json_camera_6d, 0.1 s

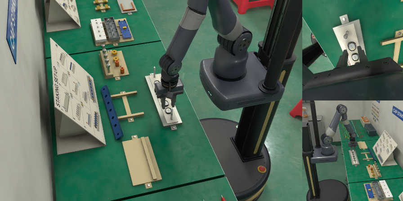R 73 19 1491, 0 71 70, -96 18 -19, 32. Base. Camera 1925, 0 -71 -71
{"arm": {"position": [0.073, 0.019, 1.491], "rotation": [0.266, 0.679, -0.684, -0.964, 0.185, -0.191], "gripper": 0.032}, "base": [0.000, 0.000, 0.000]}

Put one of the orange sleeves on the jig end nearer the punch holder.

{"arm": {"position": [0.055, -0.014, 1.490], "rotation": [0.257, 0.681, -0.685, -0.966, 0.179, -0.185], "gripper": 0.034}, "base": [0.000, 0.000, 0.001]}
